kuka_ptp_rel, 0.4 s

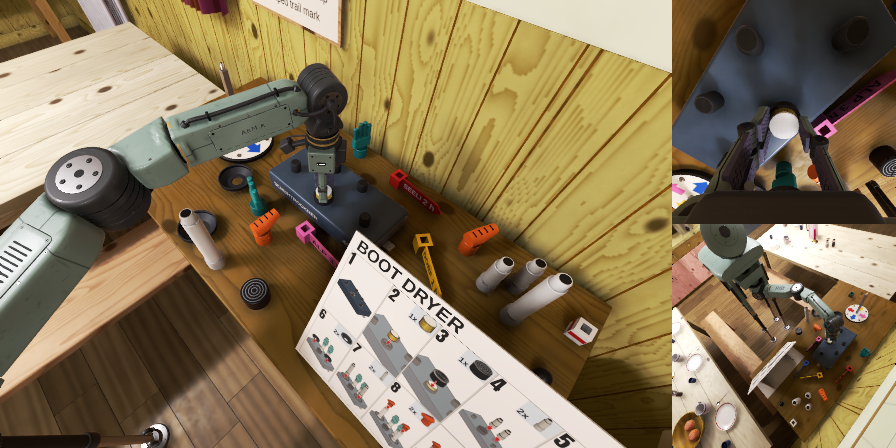R joints -31 100 93 47 -99 -95 29, 902 85 96, 0 0 -100, -71 -71 0, 36. Torso joints 602. Base. Camera 598 -282 647, 39 41 -82, 74 -67 2

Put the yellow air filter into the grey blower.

PTP_REL {A1 -0.04, A2 -0.01, A3 -0.03, A4 0.06, A5 0.00, A6 0.02, A7 -0.03}
GRIP(55.9)
